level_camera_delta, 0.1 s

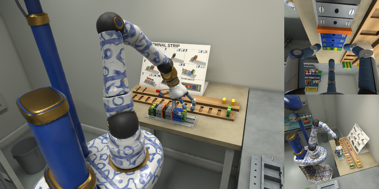R 163 608 835, 37 91 -17, 76 -19 62, 58, tips 0 -41 147, 36 23 147, -24 14 144. Base. Camera 675, -5 51 86, 100 9 0

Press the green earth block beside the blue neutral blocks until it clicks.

R503489509506490512512t500498500i502499500m488507502 B500500500
